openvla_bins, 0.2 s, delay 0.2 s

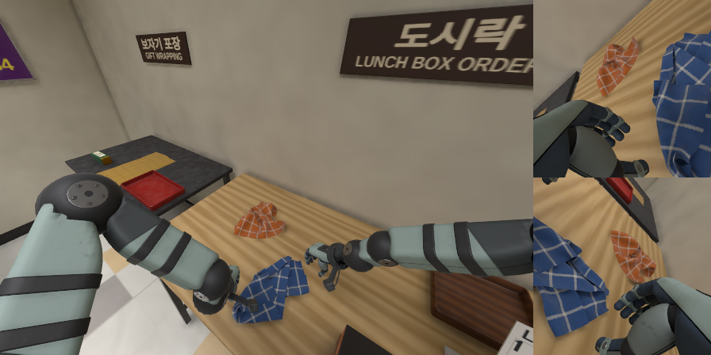R 153 285 606, 0 83 56, -53 -48 71, 36, tips 12 15 104, 18 64 105, 3 63 105, -11 64 102. L -97 330 563, 0 84 55, -3 55 -84, 37, tips 12 -15 104, 18 -64 106, 4 -63 105, -10 -64 102. Base. Camera 694, 0 -83 -56

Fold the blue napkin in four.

123 128 152 128 133 131 96 128 128 128 128 128 128 128 127 128 128 128 128 150 138 126 128 133 132 91 128 129 128 128 128 128 128 129 128 128 128 128 128 128 128
